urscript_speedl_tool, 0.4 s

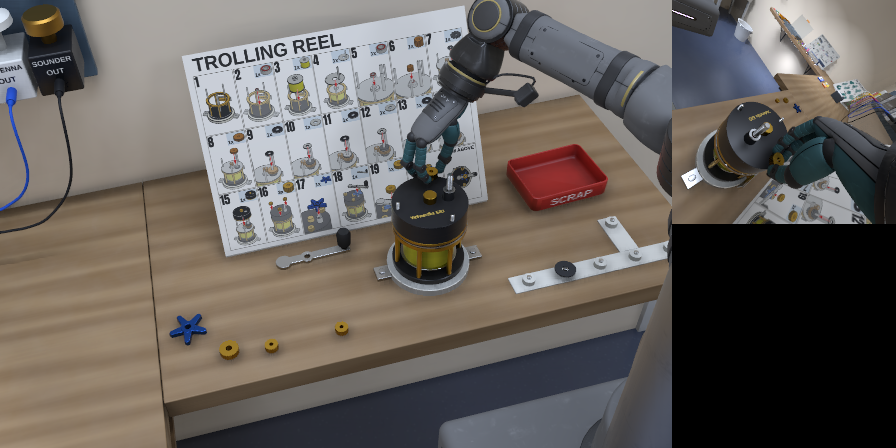R 94 695 798, 1 100 1, -87 1 -49, 13, tips 13 27 104, 21 53 105, 5 53 105. Base. Camera 1658, -4 70 71, 100 6 0

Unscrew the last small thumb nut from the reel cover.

speedl(in_tool([0.000, 0.001, -0.001, 0.00, 0.00, 2.06]), a=5)
rq_move(197)
set_thumb([0.000, -0.005, 0.000])
set_index([0.000, 0.008, 0.000])
set_middle([0.000, 0.009, 0.000])
set_base([0.000, 0.000, 0.000])
